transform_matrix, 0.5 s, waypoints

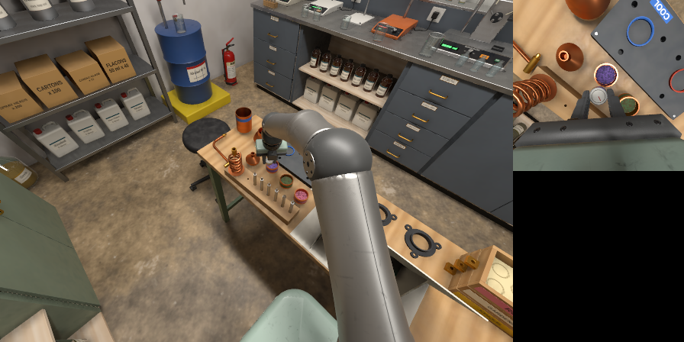R 411 565 101, 11 13 -98, 76 -65 0, 30. Base. Head 46 53. Camera -15 203 765, 42 43 -80, 71 -70 0
matrix: 0.643 0.757 0.113 0.411 0.745 -0.653 0.134 0.565 0.175 -0.002 -0.985 0.101; gripper: 0.030
base: 0.000 0.000 0.000
head: 0.796 0.921

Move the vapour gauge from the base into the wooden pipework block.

matrix: 0.597 0.795 0.107 0.321 0.783 -0.606 0.139 0.590 0.176 0.001 -0.984 0.084; gripper: 0.021
